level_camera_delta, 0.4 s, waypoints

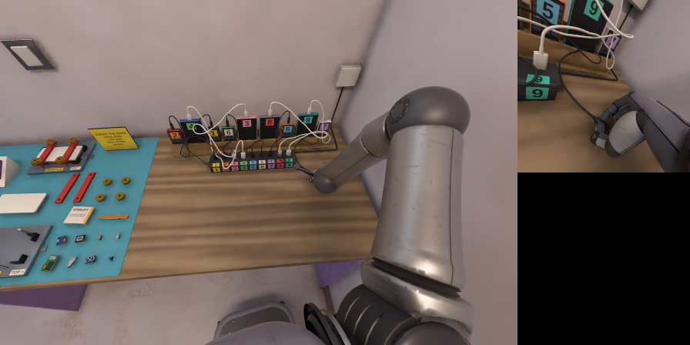R 201 627 447, -22 94 27, 68 -5 73, 0, tips 15 30 90, 16 46 92, 6 38 53, -8 36 47. Base. Head -15 53. Camera 1485, 0 80 60, 100 0 0

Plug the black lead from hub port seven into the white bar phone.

R474498430500549499500t502510495i502490494m500500500r500499501 B500500500
